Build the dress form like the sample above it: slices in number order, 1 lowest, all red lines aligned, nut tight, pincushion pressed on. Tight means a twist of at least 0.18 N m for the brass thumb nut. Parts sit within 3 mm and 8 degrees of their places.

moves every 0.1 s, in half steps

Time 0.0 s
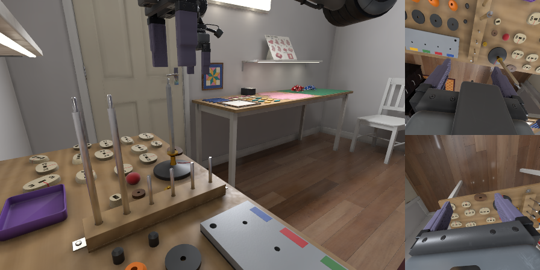C518 R501509456500600500555500417094e484415523 L492502349500600500445500583094e578471364

R500500500500500500472
R497516494500480500500
R493540485500450500500
R490554479501428501500
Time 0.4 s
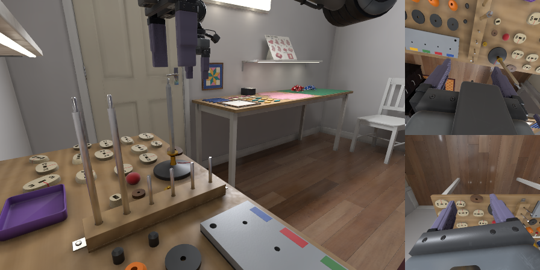C518 R500513455500600500569500428074e483417521 L492502349500600500445500583094e578471364

R487556479501418501500
R484554479501414501500
R483548483500412503500e491516472
R483544483500412503500
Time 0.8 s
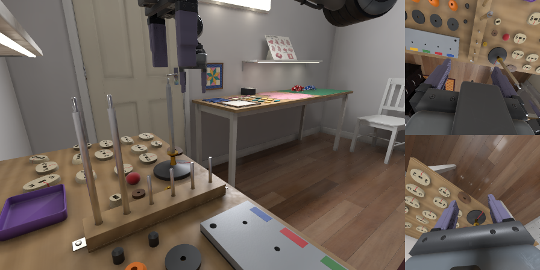C518 R496526450498600501600502493066e481423514 L492502349500600500445501583094e578471364

R480540483500412503500
R480538483500414503500
R479536487500414503500
R480534489500412503500e494502483
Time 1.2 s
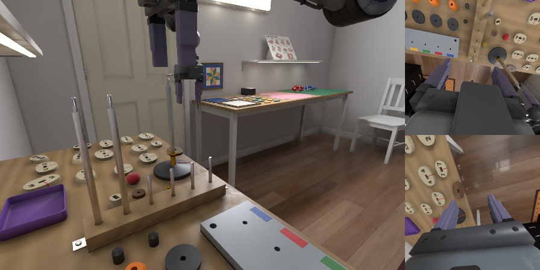C518 R492535446496600499583503556066e480426510 L492502349500600500445501583094e578471364

R480532489500412506500e493500482
R479528487500414506500e493500482
R480528489501414507500
R477526489502414510500
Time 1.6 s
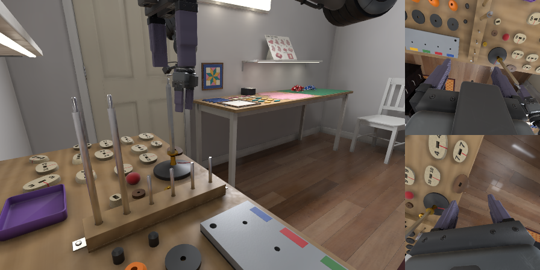C518 R487541444493600497531505595066e478426505 L492502349500600500445501583094e578471364

R479526490500414511500
R479526490499414513500
R480526489497416514500e496496493
R481524487493418516500e496492496
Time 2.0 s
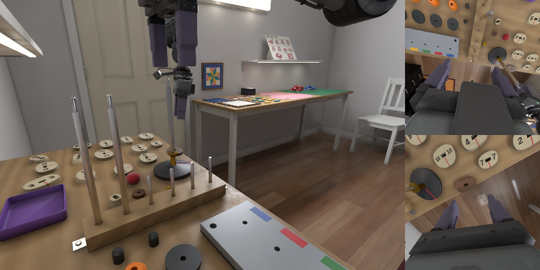C518 R483547441488599489466506594066e477426503 L492502349500600500445500583094e578471364

R481522487492418517500e501496507
R484522487487420519500e512508523
R487522487485424519500e514512528
R490522487479428519500e519518530
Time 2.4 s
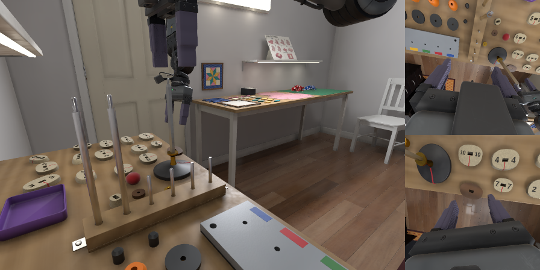C518 R479552438486595471419506558066e479427506 L492502349500600500445500583094e578471364

R490520485475430517500e519518527
R493520485472434514500e519520521
R494520486469438512500e514522508
R498520487465442507500
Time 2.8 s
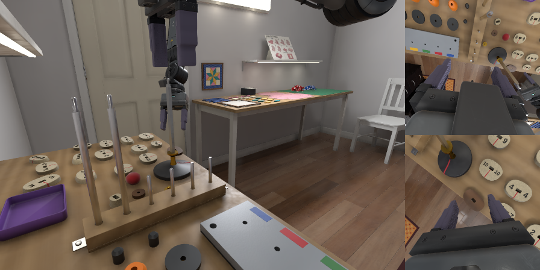C518 R478556436495586450402504517066e482431510 L492502349500600500445500583094e578471364

R503518486462444505500
R506518486462450502500
R506518486460454498500
R508516489463460495500
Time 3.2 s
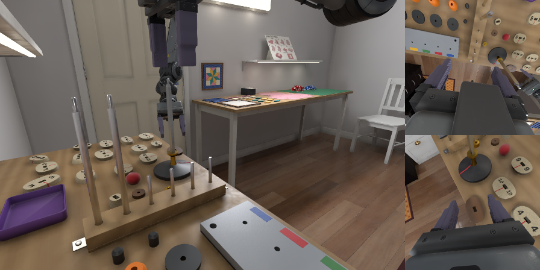C518 R478561432521565427404501473066e485440504 L492502349500600500445500583094e578471364

R508512491467466493500
R507508496479478493500
R504504499491492497500
hold
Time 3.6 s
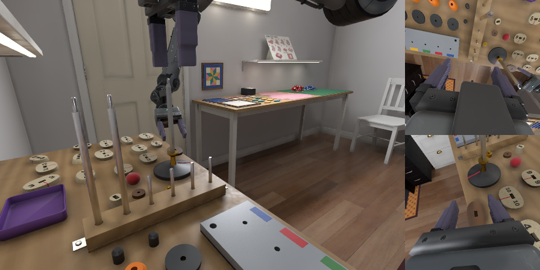C518 R480562431533555423408500460066e490451497 L492502349500600500445501583094e578471364

hold
hold
R499510499
R497520500
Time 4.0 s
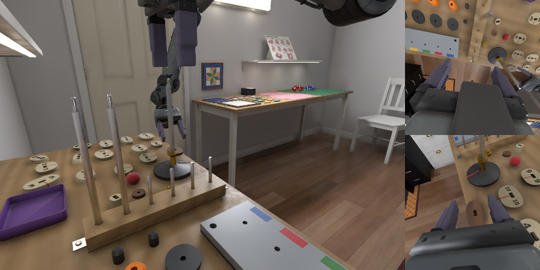C518 R479564431533555423408500461066e490451497 L492502349500600500445500583094e578471364

R500524500499498499500
R500524500
R500526500
R500526500
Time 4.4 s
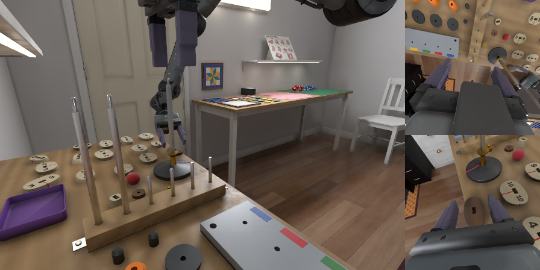C518 R479569431534554423409500460066e495458492 L492502349500600500445500583094e578471364

R500524500
R499522501
R499518501
R501512501501500501494
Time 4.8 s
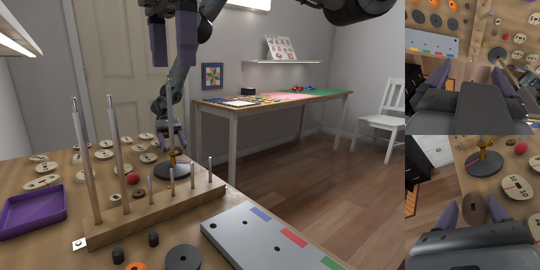C518 R480574431534554423409500460066e501465487 L492502349500600500445501583094e578471364

R500506500
R499504501
hold
hold
hold
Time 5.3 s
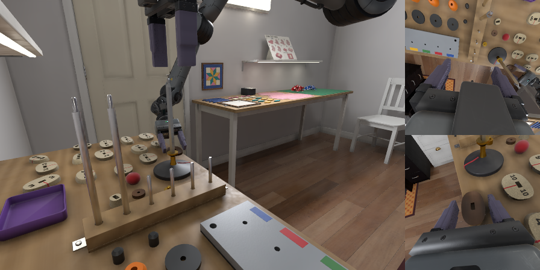C518 R479574432534554423408499460066e502466486 L492502349500600500445500583094e578471364

hold
hold
R503502500501500499494
hold
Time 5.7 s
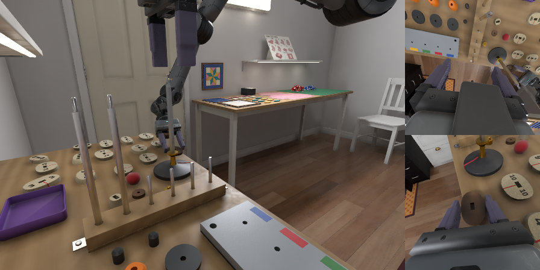C518 R479574431533555423408500460054e502466486 L492502349500600500445500583094e578471364

R503502500500498497494
hold
R504502499500500500494
hold
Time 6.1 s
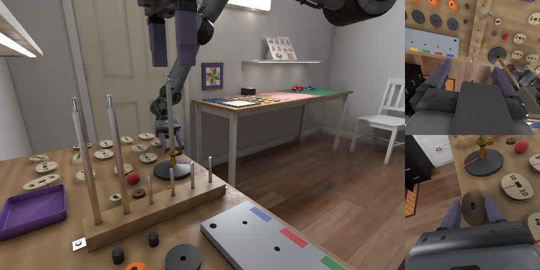C518 R479574432534554423409500459051e503466485 L492502349500600500445500583094e578471364

R504502499501500499494
hold
R501498499
R501472496500498500500
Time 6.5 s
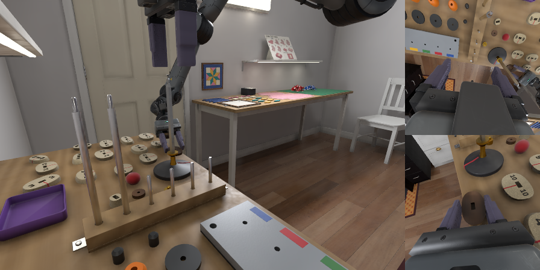C518 R479574431534554423409500459051e502466486 L492502349500600500445500583094e578471364

R499440493
R490418490500498500500
R493408476499496499500
R495404465499494499500
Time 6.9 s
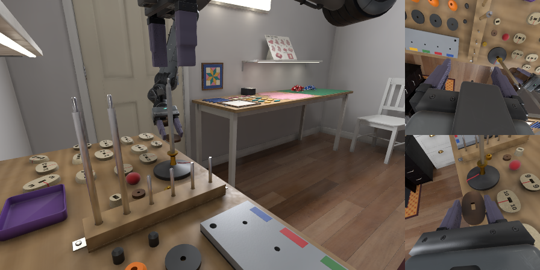C518 R479558428535554424409500458051e486447496 L492502349500600500445500583094e578471364

R494404463500492500500e455416529
R493404462500492500500e466424526
R493404462500492500500e473430519
R493404462500492500500e482438521
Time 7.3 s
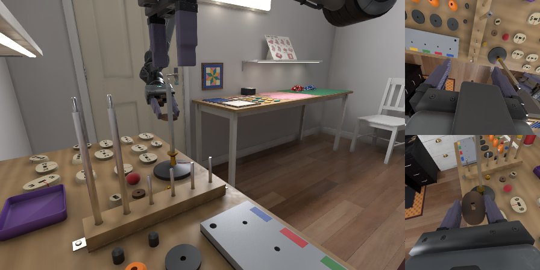C518 R477537420539555426412500453051e478429501 L492502349500600500445500583094e578471364

R493404459499492499500e486444517
R494406460499492499500e486446509
R493406462500492500500e489448509
R491416466500492500500e492456506
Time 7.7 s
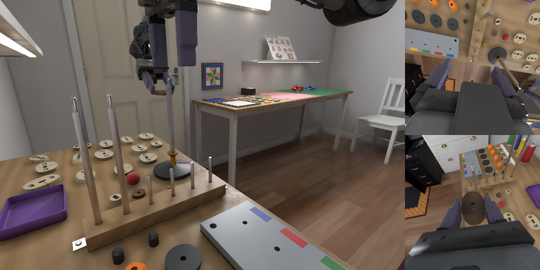C518 R476518412543554428414500449051e475417505 L492502349500600500445500583094e578471364

R494430472500494500500e493466501
R497452480499496499500e494476497
R498476490
R501492496
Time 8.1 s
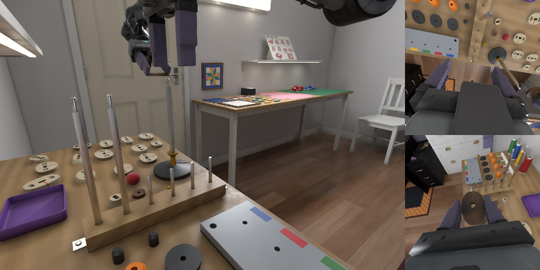C518 R475505407546554430416500445051e474411505 L492502349500600500445500583094e578471364

R500496497
hold
hold
hold
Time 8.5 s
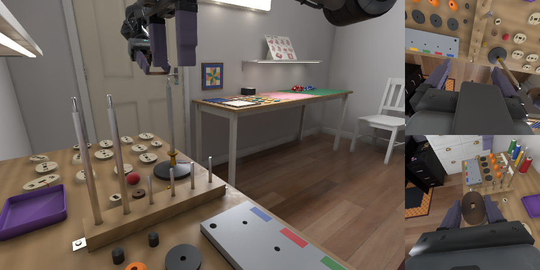C518 R475504406546554430416500445051e474411505 L492502349500600500445500583094e578471364

R515502479
R529502459
R535502450
R531502454
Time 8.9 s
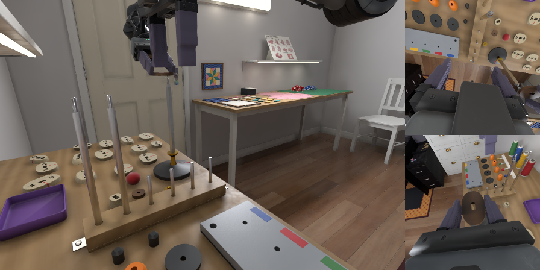C518 R480505399546554430416500445051e473413501 L492502349500600500445501583094e578471364

R522502466
R515500476
R507500487
R503504497
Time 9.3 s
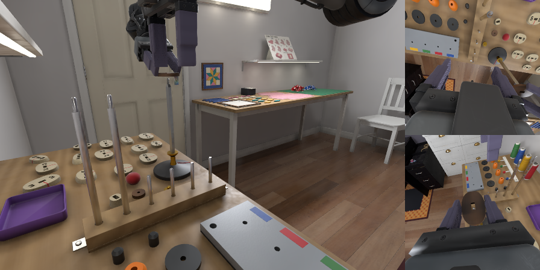C518 R483505394546554430416500445051e472414498 L492502349500600500445501583094e578471364

R499512501
R499522501
R500528500
R500532500
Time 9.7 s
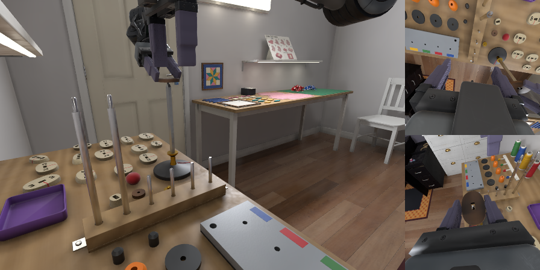C518 R483509394546554430416500445051e473417496 L492502349500600500445500583094e578471364

R500538500
R500544500501500501500
R500556500
R500570500
